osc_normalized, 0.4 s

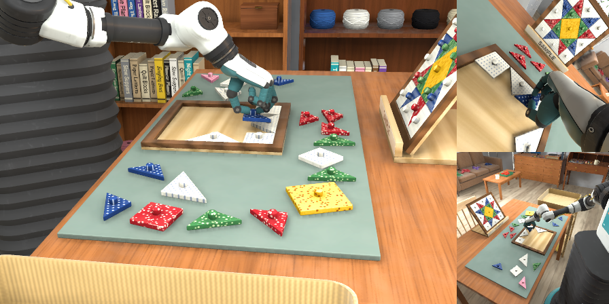R 382 -468 52, 0 0 -100, 96 -30 0, 3, tips 18 33 106, 18 58 108, 6 44 65, -10 42 57, -22 41 52. Base. Camera -15 -1432 414, 31 87 -39, 94 -34 -3

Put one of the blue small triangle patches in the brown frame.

[0.004, -0.003, -0.030, 0.002, 0.000, -0.007, 1.00, 0.000, 0.000, 0.000, 0.000, 0.000, 0.000, 0.000, 0.000, 0.000, 0.000, 0.000, 0.000, 0.000, 0.000, 0.000, 0.000, 0.000, 0.000]
